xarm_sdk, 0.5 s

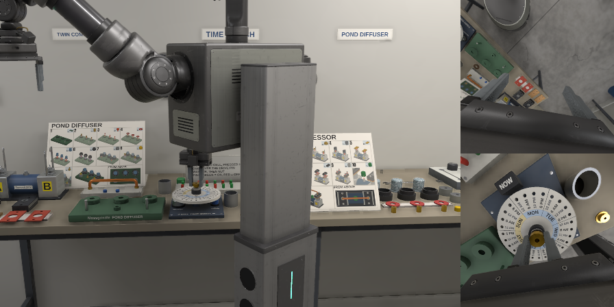R 384 -94 101, 0 0 -100, -80 -60 0, 27. L 417 477 481, 0 0 -100, 0 100 0, 110. Base. Camera -899 822 587, 74 -63 -23, -64 -77 0
right.set_servo_cartesian([384.4, -93.8, 101.2, 180.0, 0.2, -53.0])
right.set_gripper_position(208)
left.set_servo_cartesian([416.9, 476.6, 480.6, 180.0, 0.0, -180.0])
left.set_gripper_position(850)
base.move(0.0, 0.0, 0.0)

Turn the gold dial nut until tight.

right.set_servo_cartesian([384.8, -93.6, 101.0, 180.0, 0.1, -114.9])
right.set_gripper_position(0)
left.set_servo_cartesian([417.2, 476.9, 480.4, 180.0, 0.0, -180.0])
